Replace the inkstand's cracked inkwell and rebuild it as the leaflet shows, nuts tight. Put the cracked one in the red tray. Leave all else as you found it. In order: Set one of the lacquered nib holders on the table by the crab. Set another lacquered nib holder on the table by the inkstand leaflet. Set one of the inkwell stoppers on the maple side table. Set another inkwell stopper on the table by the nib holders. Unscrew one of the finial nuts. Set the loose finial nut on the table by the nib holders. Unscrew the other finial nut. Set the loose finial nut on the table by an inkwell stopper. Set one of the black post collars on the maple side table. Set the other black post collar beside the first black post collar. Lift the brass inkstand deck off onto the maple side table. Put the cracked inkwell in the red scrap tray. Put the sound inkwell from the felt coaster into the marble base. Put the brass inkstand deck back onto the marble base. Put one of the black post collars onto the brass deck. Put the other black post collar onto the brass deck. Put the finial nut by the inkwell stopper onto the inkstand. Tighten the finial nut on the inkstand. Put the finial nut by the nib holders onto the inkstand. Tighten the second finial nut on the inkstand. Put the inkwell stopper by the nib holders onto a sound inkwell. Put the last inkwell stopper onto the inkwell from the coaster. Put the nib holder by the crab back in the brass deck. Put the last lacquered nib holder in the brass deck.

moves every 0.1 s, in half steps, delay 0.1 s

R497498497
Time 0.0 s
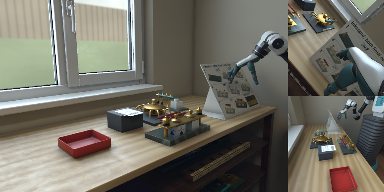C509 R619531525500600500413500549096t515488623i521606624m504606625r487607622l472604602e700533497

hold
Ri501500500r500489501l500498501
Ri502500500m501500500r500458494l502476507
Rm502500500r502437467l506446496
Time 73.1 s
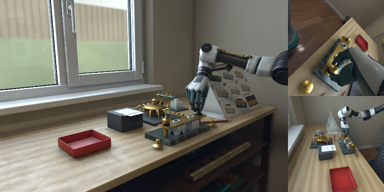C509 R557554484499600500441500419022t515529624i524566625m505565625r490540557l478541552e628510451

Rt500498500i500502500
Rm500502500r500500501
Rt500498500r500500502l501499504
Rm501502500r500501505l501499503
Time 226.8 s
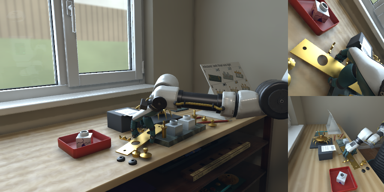C509 R500573448510599510420502559045t515516624i523577626m506575626r490540566l479540559e588526395

Rt500506499i500495499m500497498r500500499
Rt501514497i500490498m500494497r500500497l500500497
Rt501520496i499488498m500491497
Rr500500497
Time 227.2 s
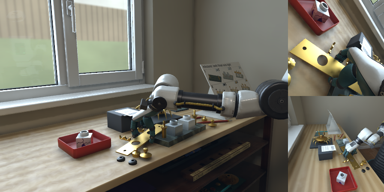C509 R500573448510599510420502559042t515517624i524576625m506573625r490540565l479540558e588526395

R501486498t501519496i499487498m500492498r500500497l501501498
R501474498i499486498r500500497l501501498
R499460498501500502500i499487498r500500497l501501498
R499452498t502518496r500500497l500500498
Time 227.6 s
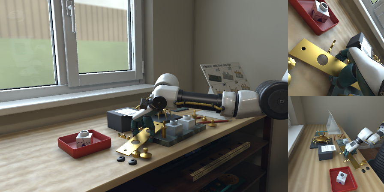C509 R500572447510599510420502559034t515521624i524574625m507568624r490540561l479540555e588527395

R499446498
R501448498t503518496r500501498l500500498
R501462498
R501482498
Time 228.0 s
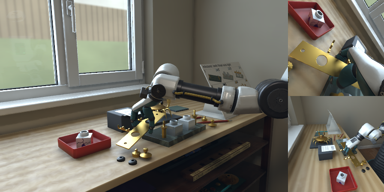C509 R500563448509599510420501560034t514521624i524573625m507567624r491540558l479540553e587526395

Rm499497500r499501499l500501499
hold
hold
R501470498498502501500r500501499
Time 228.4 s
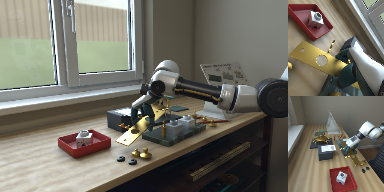C509 R500562447509599510420502559034t515521624i524574625m506567624r490542557l478541551e587526395

R504444501496502501500
R517420508493504504500
R538418517489508505500
R561434529487510505500
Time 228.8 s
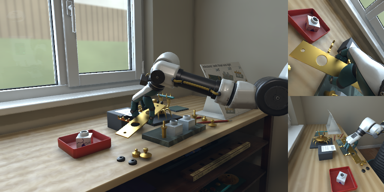C509 R501553448509599507421502561034t515521624i524574625m506567624r490542556l478542551e586525397

R580458539486510504500
R592486544485510504500
R595500546485510504500
R593516546485510504500
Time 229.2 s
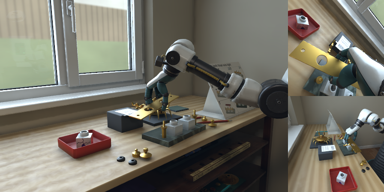C509 R515545455505600497425505566034t515521624i524574625m506567624r490542556l478542551e594529406

R590522545486508504500
R580526539487508505500
R566522530489506505500
R539512517492504502500
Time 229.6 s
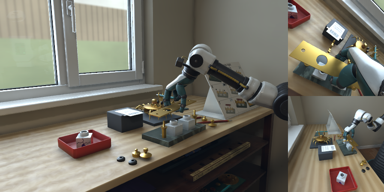C509 R532550464501599488428510569034t515521624i524574625m506567624r490542556l478542551e614533420

hold
hold
hold
hold
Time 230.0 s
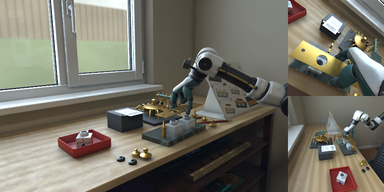C509 R537552466500599484430512570034t515521624i524574625m506567624r490542556l478542551e620533424

R501502498
R501512498498500499500
R501516496
R501510498
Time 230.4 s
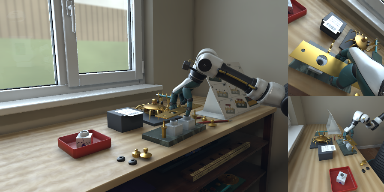C509 R537554466501599484430512570034t515521624i524574625m506567624r490542556l478542551e620534424

R501504498
R501502498
R501504498
R501506498
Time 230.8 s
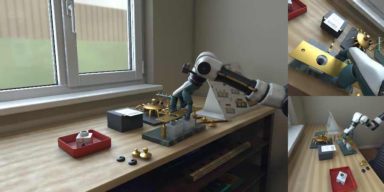C509 R537556466501599483430513570034t515521624i524574625m506567624r490542556l478542551e621534423

hold
hold
Rt504519496i498488498m501498500r500501500
hold
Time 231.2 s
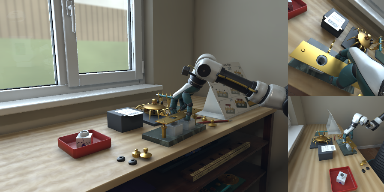C509 R537558466501599483430513570034t515521624i524574625m506567624r490542556l478542551e621534423

hold
R501498498501500502500
R501504498499500502500
R501508498499500502500
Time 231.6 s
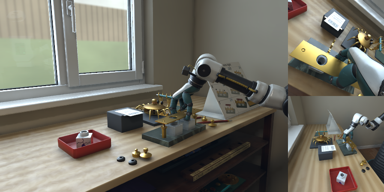C509 R537558466501599483430513570034t515521624i523574625m507568625r490543556l478542551e621535423

R501508498
R501508498
R501506498
R501506498
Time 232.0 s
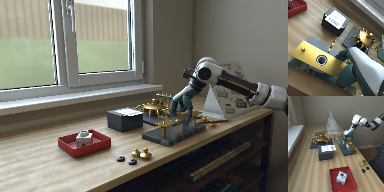C509 R537561466500598482429513570034t516522624i523574625m507568625r490543556l478542551e622535422

R501506498
Rt501516496i499485498m500494499
hold
hold
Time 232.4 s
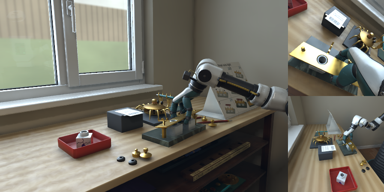C509 R537562466500598482429512570027t517527623i523573625m507566625r490543556l478542551e623535422

Ri498484497m499497499
R501498498
R501494498t500515496i498486497
hold
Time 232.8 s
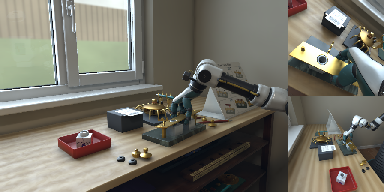C509 R537563466500598482430512570026t517527623i523572625m506564624r490543556l478542551e623535422

hold
hold
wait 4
R501496498t500510498i500491499m500499500
Rt500503500i500497500
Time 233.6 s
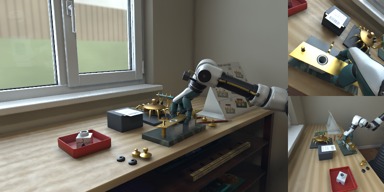C509 R537563466500598482430513570026t516527623i523572625m506564624r490543556l478542551e623535422

Rt500499500i500501500m500501500
Rt500497500i499503500m500503500
Rt500496500i499504500m500507500
Rt500483501i500514500m500522500r500500503l501498503
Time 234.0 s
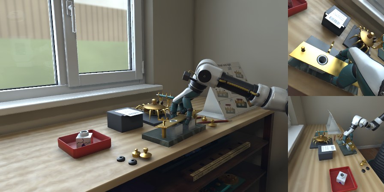C509 R537563466500598482430513570033t515523623i523576626m506567625r490543556l478542551e623535422

Rt500481500i501515499r500499504l500498505
Rt500485500i501508499m500512500r500498507l500499504
Rt500497500i501499500m500502500l500500502
Rt500502500r500500503l500500502
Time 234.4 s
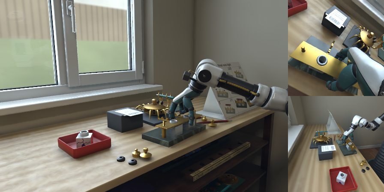C509 R537563466500598482429513570069t515504624i523589625m506587625r490541562l478540555e623535422

Rt500504500r500500502
Ri500499500l500500502
hold
Rr500499501l500500502
hold
Rl501500501
R500496500l501499501
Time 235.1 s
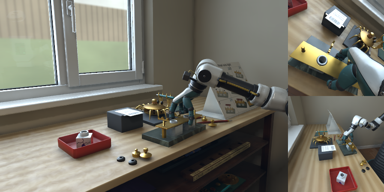C509 R537563466500598482429513570063t515508624i524586625m506586625r490540566l478540559e623535422

R497494503
R497484503
R498468501
R501458498
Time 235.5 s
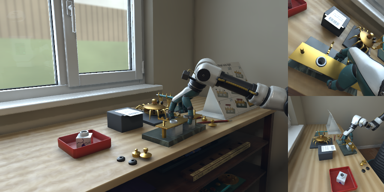C509 R536561466500598482430513570063t515508624i524586625m506586625r490540566l479539560e622535422

R501460498
R501470498
hold
hold
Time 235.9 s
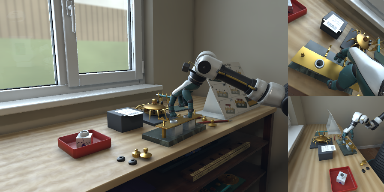C509 R536555466500598482429513570063t515508624i524586625m506586625r490540566l479539560e621533424

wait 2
Rt500497501i499503501m500493498
Rt499491501i496510501m499475488
Rt500485500i494516499m499463470
Rt500484498i493514497m500468458
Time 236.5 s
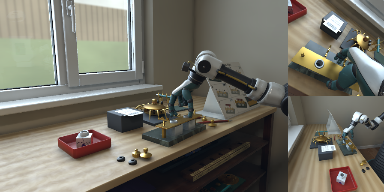C509 R536555466500598482429513570064t515504625i522591626m506575621r490540566l479539560e621533424

Ri495508498m501484468
hold
Rm501499494
Rm500500495
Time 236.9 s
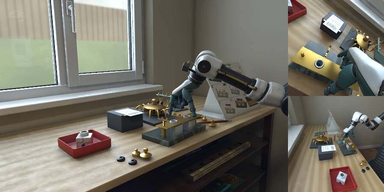C509 R536555466500598482429513570071t515489623i515605624m506543579r490540566l479539560e621533424

hold
hold
R495482495502512499500t500506501i500494501
R488468493506524498500t500516501i500484500
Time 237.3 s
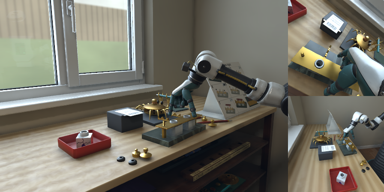C509 R536555466500598482429513570071t515488623i515605624m506543574r490540566l479539560e621533424

R481458490508532498500t500516497i500485497
R479456491509534496500t500513493i500487490
R481456490509534496500t501512485i501487484
R483462492507528496500t501510486i501489487
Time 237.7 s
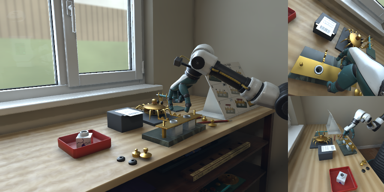C509 R533548466498599487444510583043t515506621i515586620m506543574r490540566l479539560e611533418

R492476494506518498500t501511490i501491493
Rt499502499i500500499l500500499
Rt500501499i501497500
Rt500501499
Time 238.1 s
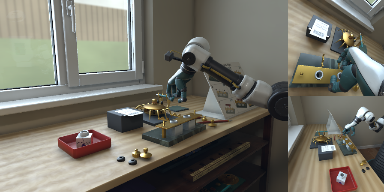C509 R531544465498600491456508590025t516519607i516574608m506543574r490540566l479539560e604532414

Rt501507497i501493498m500500498r500500498l500501498
R499496498t500501499i500499499m500501500r500500501l500500501
Rt500504499i500496499m500500499r500500499l501500500 B501503500
Rt500500501i499503501m500500501r500500501l500500501 B504512500
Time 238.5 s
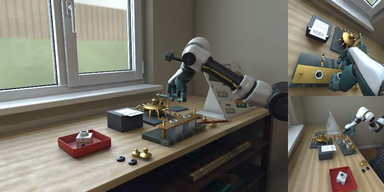C509 R531544465498600491456508590020t516522606i517569607m506544573r490540565l479539558e604532414

B507526500
B511539501
B514550501
B517558501
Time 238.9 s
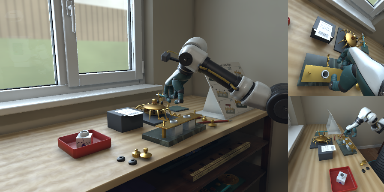C509 R526544458498600490456508590021t516522607i517572608m506544574r490540566l479539559e599532405

B518562501
B518562501
B517559501
B515554501
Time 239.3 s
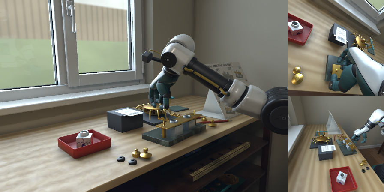C509 R509544432498600491456508589021t516522607i517572608m506544574r490540566l478539559e581532379

B512545501
B509533501
B505519501
hold
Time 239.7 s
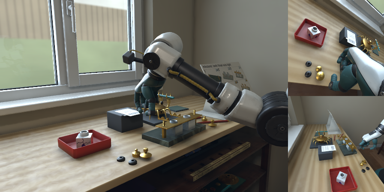C509 R500544418498600491456507589021t516522607i517572608m506544574r490540566l478539559e574532368

hold
hold
hold
hold
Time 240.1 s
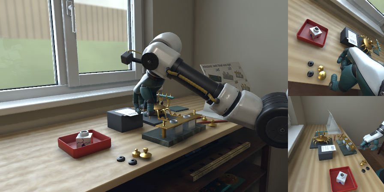C509 R500544417498600490456508589021t516522607i517572608m506544574r490540566l478539559e574532366

hold
hold
hold
hold
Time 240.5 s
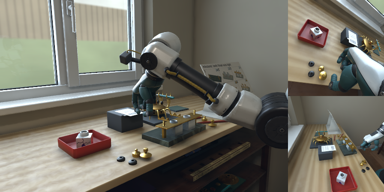C509 R499544416498600491456508589021t516522607i517572608m506544574r490540566l478539559e573532366

hold
hold
R481524492504512499500
R460556488506526498500
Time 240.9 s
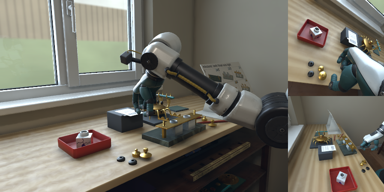C509 R499544417498600491456508589021t516522607i517572608m506544574r490540566l478539559e573532366

R444582482507536496500
R439586481511538495500
R442582482512536497500
R450572482510532497500
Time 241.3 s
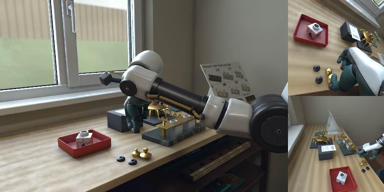C509 R490558415500600495475504597021t516522607i517572608m506544574r490540566l478539559e564530356

R470542489506520500500
hold
R499498498
hold
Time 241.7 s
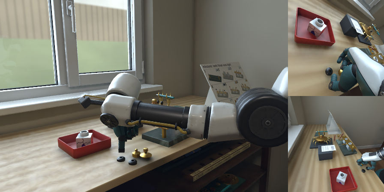C509 R483568413500600500490500600021t516522607i517572608m506544574r490540566l478539559e557526352

hold
R503520497
R505542497
R505554497
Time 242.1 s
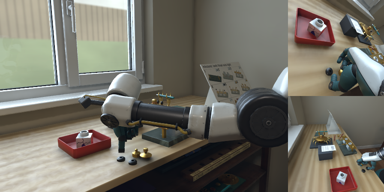C509 R483569413500600500490500599021t516522607i517572608m506544574r490540566l478539559e558526352

R502542499
R502524499
hold
hold
